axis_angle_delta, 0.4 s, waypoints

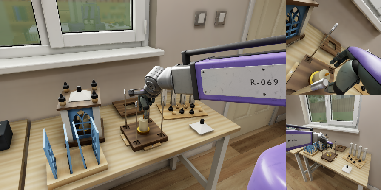R 651 155 129, 3 -1 -100, 99 -15 3, 50, tips 14 13 122, 24 78 123, 6 78 123, -8 29 70, -17 31 61. Base. Camera 20 427 550, 82 -35 -44, -38 -92 1

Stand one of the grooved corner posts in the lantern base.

position: 0.2 -2.2 10.0; rotation: 0.03 -0.15 0.99 0.6; gripper: 4.8; thumb: 0.1 0.3 0.0; index: 0.0 0.1 0.0; middle: 0.1 0.1 -0.1; ring: 0.0 0.2 0.8; little: 0.0 0.1 1.0
base: 0.0 0.0 0.0
